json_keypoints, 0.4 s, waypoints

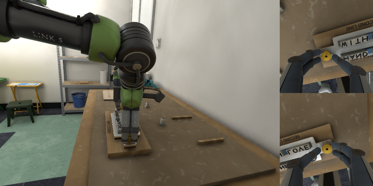R 459 -134 865, 0 -1 -100, -21 -98 1, 28, tips 0 -23 145, 12 22 146, -12 23 147. L 463 91 865, 1 1 -100, -37 -93 -1, 27, tips 0 22 145, 12 -22 146, -12 -21 146. Base. Camera 379 -473 1080, 28 92 -27, 96 -27 7
{"right": {"points": [459.3, -133.0, 984.7, 464.5, -110.8, 864.5, 454.4, -157.7, 864.9], "thumb": [0.0, -22.8, 144.9], "index": [11.5, 21.9, 146.1], "middle": [-11.5, 22.7, 146.6]}, "left": {"points": [462.1, 89.6, 985.0, 454.0, 69.6, 864.7, 471.5, 113.0, 865.3], "thumb": [0.0, 22.5, 144.8], "index": [11.5, -21.6, 146.2], "middle": [-11.5, -21.2, 145.7]}, "base": [0.0, 0.0, 0.000]}

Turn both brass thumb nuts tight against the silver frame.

{"right": {"points": [458.7, -134.1, 984.3, 440.5, -117.9, 864.3, 477.2, -150.2, 864.3], "thumb": [0.0, -23.1, 144.8], "index": [11.5, 22.4, 146.1], "middle": [-11.5, 22.6, 146.5]}, "left": {"points": [463.0, 91.0, 984.3, 478.7, 72.2, 864.2, 447.2, 111.0, 864.4], "thumb": [0.0, 23.5, 145.2], "index": [11.5, -22.2, 146.1], "middle": [-11.5, -23.2, 146.4]}, "base": [0.0, -0.2, 0.000]}
